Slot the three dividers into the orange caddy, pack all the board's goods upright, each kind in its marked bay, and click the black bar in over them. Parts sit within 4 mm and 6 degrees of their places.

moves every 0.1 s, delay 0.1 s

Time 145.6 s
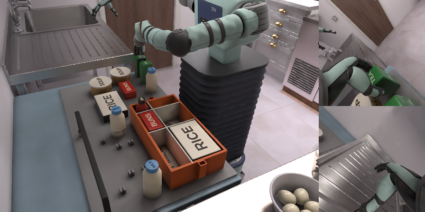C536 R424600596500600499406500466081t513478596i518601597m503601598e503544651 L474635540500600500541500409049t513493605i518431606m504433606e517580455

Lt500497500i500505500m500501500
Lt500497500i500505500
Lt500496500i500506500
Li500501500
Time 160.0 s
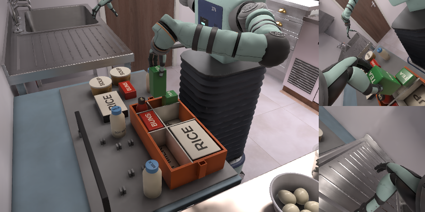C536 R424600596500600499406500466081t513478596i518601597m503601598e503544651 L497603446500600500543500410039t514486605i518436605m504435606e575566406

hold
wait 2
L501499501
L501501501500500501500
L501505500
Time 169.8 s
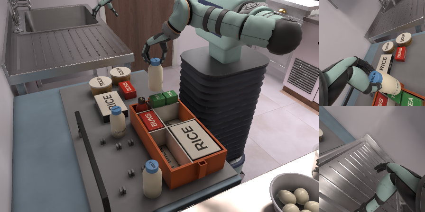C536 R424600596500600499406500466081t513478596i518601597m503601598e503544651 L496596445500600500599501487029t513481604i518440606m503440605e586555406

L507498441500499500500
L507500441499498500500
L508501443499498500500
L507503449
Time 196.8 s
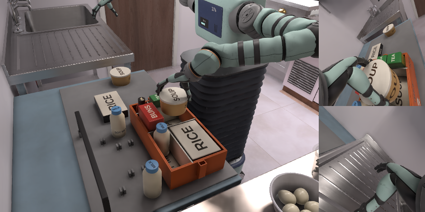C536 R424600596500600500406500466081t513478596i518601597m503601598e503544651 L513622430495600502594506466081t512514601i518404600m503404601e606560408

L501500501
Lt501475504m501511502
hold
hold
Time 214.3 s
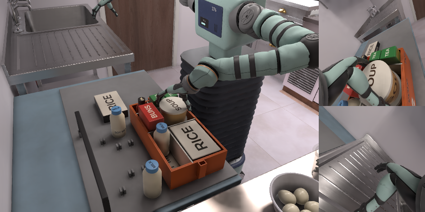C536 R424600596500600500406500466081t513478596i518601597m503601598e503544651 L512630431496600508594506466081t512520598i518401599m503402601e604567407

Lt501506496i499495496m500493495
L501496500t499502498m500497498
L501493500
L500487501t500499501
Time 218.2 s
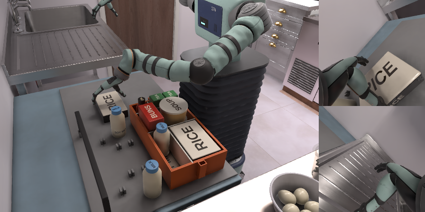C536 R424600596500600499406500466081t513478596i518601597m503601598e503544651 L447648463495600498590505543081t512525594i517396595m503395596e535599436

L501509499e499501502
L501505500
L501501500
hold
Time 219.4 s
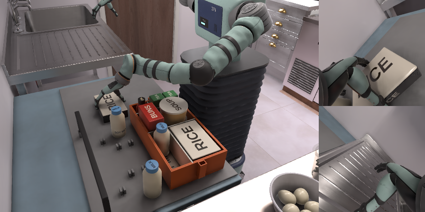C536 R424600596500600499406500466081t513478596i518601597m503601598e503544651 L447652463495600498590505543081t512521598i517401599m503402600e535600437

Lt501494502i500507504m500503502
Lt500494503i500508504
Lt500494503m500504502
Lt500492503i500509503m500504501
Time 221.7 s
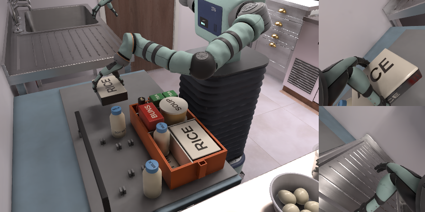C536 R424600596500600499406500466081t513478596i518601597m503601598e503544651 L449626461495600498590505543081t512517600i518405600m503405602e536587429

L523473481
L529478477
L533481474
L535484472
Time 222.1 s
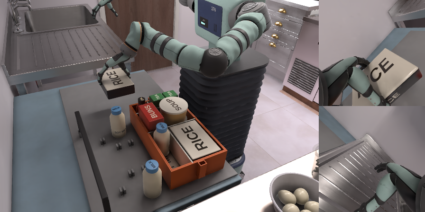C536 R424600596500600499406500466081t513478596i518601597m503601598e503544651 L460616452495600498590506543081t512517600i518405600m503405602e547582419

L536485471
L537486471
L537486471
L537487471
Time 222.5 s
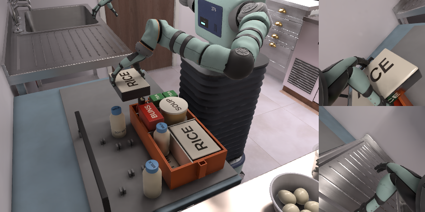C536 R424600596500600499406500466081t513478596i518601597m503601598e503544651 L475611440495600498590506542081t512517600i518405600m503405602e564577410

L536488471
L536489471
L537489471
L537491470
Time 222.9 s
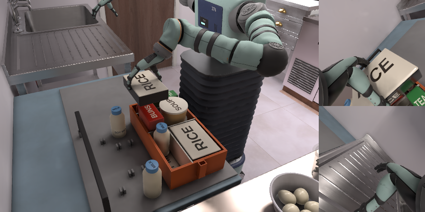C536 R424600596500600499406500466081t513478596i518601597m503601598e503544651 L490607427495600498590506543081t512517600i518405600m503405602e584570405

L537492471t500477505m501509501
L538492471
L537493471
L537494471
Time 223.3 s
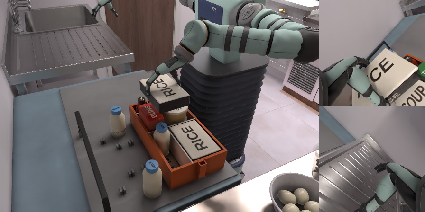C536 R424600596500600499406500466081t513478596i518601597m503601598e503544651 L506604414495600498590505542081t513517600i518405600m504405602e605556408

L536495472
L532499475
L528504479
L523511483
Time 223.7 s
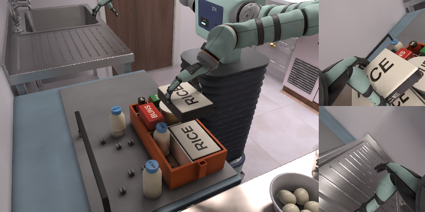C536 R424600596500600499406500466081t513478596i518601597m503601598e503544651 L521604402495600498590505542081t513517600i518405600m504405602e616539417

L517517487
L512524491
L508528495
L504530499
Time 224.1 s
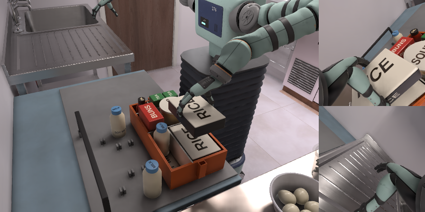C536 R424600596500600500406500466081t513478596i518601597m503601598e503544651 L527614397495600498590505543081t513517600i518405600m504405602e616540417

L502529501
L501521501
L501512501
L501503502
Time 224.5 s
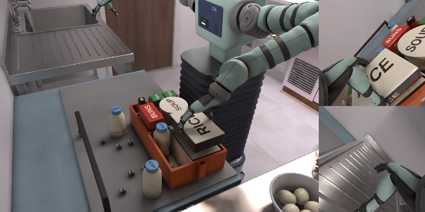C536 R424600596500600500406500466081t513478596i518601597m503601598e503544651 L528626396495600498590505543081t513516600i518404600m504405602e614546413

Lt500479505i499521505m500510502
L501497501
hold
hold
hold
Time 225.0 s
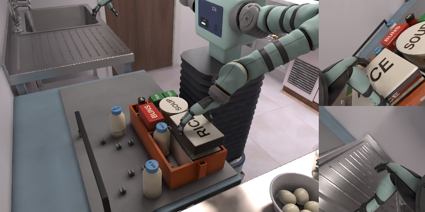C536 R424600596500600500406500466081t513478596i518601597m503601598e503544651 L528627396495600498590505543081t513517600i518404600m504405602e614547413

hold
L500497502
hold
L501497501
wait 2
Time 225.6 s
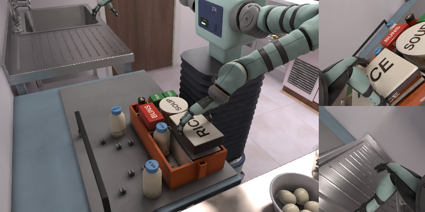C536 R424600596500600500406500466081t513478596i518601597m503601598e503544651 L528627397495600498590505543081t513517600i518405600m504405602e614547413

hold
L502498501501500501500
L502498501502500502500t500480505i499522505
L502498500502500502500
L502500500
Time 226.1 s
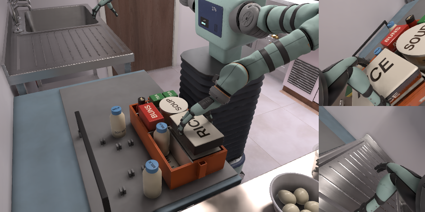C536 R424600596500600500406500466081t513478596i518601597m503601598e503544651 L528627397493600500590506543081t513517600i518405600m504405602e615546413

L501501501501500501500
L501502501
L501503501
L501502501
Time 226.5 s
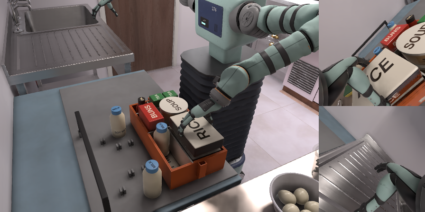C536 R424600596500600500406500466081t513478596i518601597m503601598e503544651 L528629397492600501590506543081t513517600i518405600m504405602e614548413

L501501501
hold
hold
hold
L501499501t499490503i499511503m500505501
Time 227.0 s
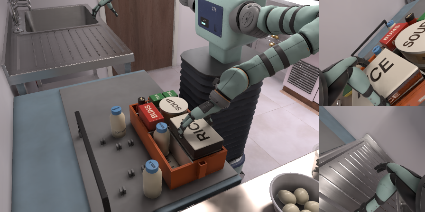C536 R424600596500600500406500466081t513478596i518601597m503601598e503544651 L528630396493600501590506543081t513517600i518405600m504405602e614548413

L501500501t501500500i500500501m500500501
L501498501t500501499i500499499m500499499
Lt499502499i500499499m500499499
L501497501t498502499i500499499m500498498
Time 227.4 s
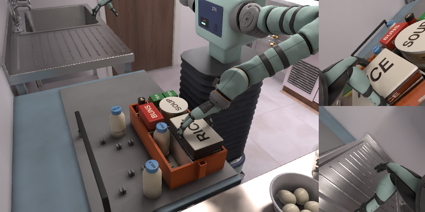C536 R424600596500600500406500466081t513478596i518601597m503601598e503544651 L528630397492600501590506543081t513519599i518403599m504403601e614548413

Lt501503498i500498498m500497498
L501497501t500503498i500497498m500497498
Li500499499m500498498
L501497500i500499500m500498499
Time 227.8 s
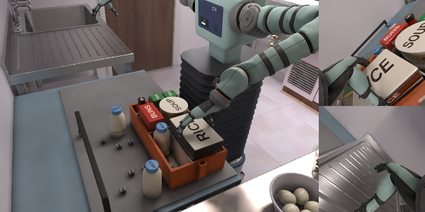C536 R424600596500600500406500466081t513478596i518601597m503601598e503544651 L528630397492600501590506543081t513522597i518400597m504400599e614548413

L501495500
L501489501i500499500
L501484501
L501482501
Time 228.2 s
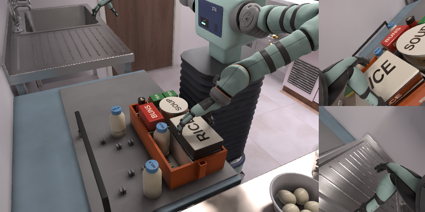C536 R424600596500600500406500466081t513478596i518601597m503601598e503544651 L528626397492600501590506543081t512522596i518399597m503399598e615545414

L501483501
L501488500
L501493500
L501496500
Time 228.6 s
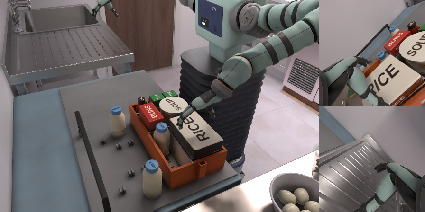C536 R424600596500600499406500466081t513478596i518601597m503601598e503544651 L528621397492600501590506543081t512522596i518399597m503399598e616542416

hold
hold
hold
B501506500
B504517500
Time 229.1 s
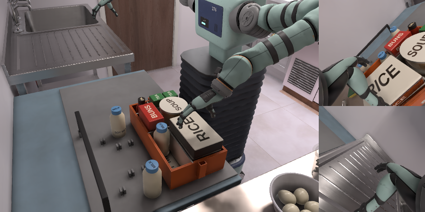C536 R424600596500600499406500466081t513478596i518601597m503601598e503544650 L528620396493600501590506543081t512522596i518399597m503399598e616542415

B506530499
B508540499
B510549500
B511556500
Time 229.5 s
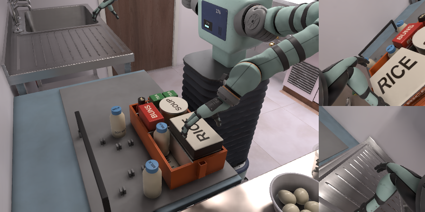C536 R429600579500600499406500466081t513478596i518601597m503601598e507544633 L532621379493600501590506543081t512522596i518399597m503399598e620542398

B512561499
B512562499
B512560499
L501498501 B512557499
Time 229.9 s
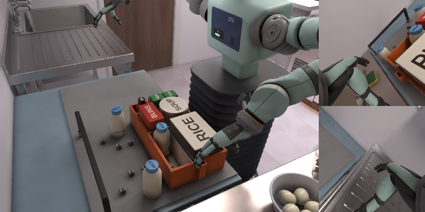C536 R436599552500600500406500466081t513478596i518601597m503601598e514544607 L538621352492600501590506542081t512522596i518399597m503399598e626542371

B510551500
B508542500
B507532500
B504520500
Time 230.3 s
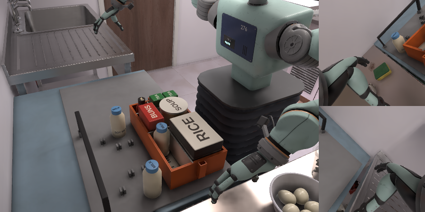C536 R440599532500600500406500466081t513478596i518601597m503601598e519544588 L543621333492600502590506542081t512522596i518399597m503399598e630541352

B502508500
hold
hold
hold
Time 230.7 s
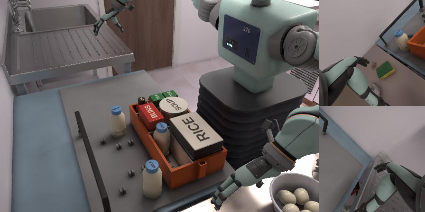C536 R440600532500600499406500467081t513478596i518601597m503601598e519544586 L543620332493600501590506542081t512522596i518399597m503399598e631541350

hold
hold
hold
hold
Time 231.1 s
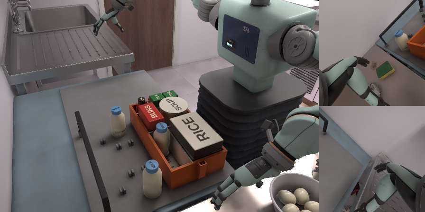C536 R440599531500600500406500466081t513478596i518601597m503601598e519544586 L543621331492600502590506542081t512522596i518399597m503399598e631542350

hold
L495498508500501500500t500498501i500505503m500503502
L488498515500503500500t500491505i500510506m500509505
L477497526500505499500t500488507i500513507m500512507
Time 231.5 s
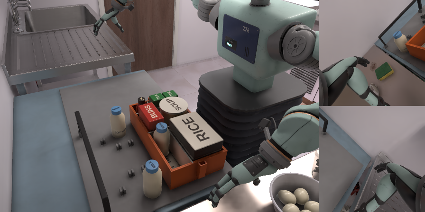C536 R440600532500600499406500466081t513478596i518601597m503601598e519544586 L540621335493600502591506541081t512520598i518403600m504402600e630544349

L468497537500507499500i500514505m500512505
L462496544499508500500i500513503m500512502
L459496547499509500500t500493502i500509501m500512500
L458496547500509499500t500489501i500510500m500512500
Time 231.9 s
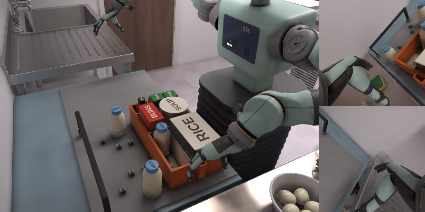C536 R440600532500600500406500466081t513478596i518601597m503601598e519544586 L524620353494600502595505529079t512510603i518419605m504417605e620562342

L459496547500509499500t500490501i500505500m500512500
L459496548499509500500t500491500i500505500m500505500
L459497548499509500500i500504500m500504500
L459498548500510499500t500495500i500504500
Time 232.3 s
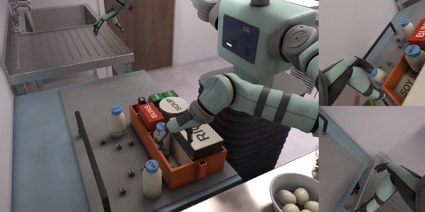C536 R440600532500600500406500466081t513478596i518601597m503601598e519544586 L505619374496600501599503516059t512498604i518426605m504427605e595578341

L459499548500510499500t500495500
L460500547499509500500t500492500i500504500m500503500
L460501547499509500500t500498500i500501500m500501500
L460502547500509500500t501493500i500505500m500503500
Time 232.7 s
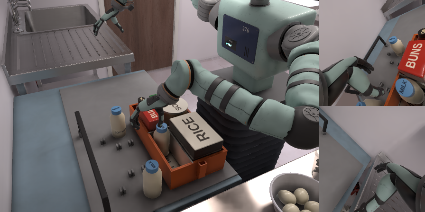C536 R440600532500600500406500466081t513478596i518601597m503601598e519544586 L486619396499600501600501501049t512492604i518430605m504430605e569585350

L460502546500508500500t500501500i500499500m500499500
L461502544500508500500
L463502541500508501500i500497500
L470502535500507501500
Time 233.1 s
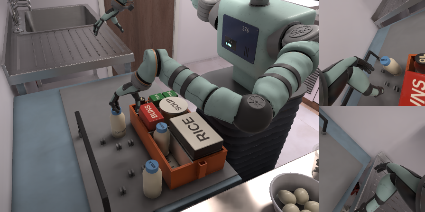C536 R440600532500600500406500466081t513478596i518601597m503601598e519544586 L469621416501600500599499488050t513492604i518430605m504429605e549586366

L476501527500505501500
L484500516500503501500
L492500508500502501500
L497499503
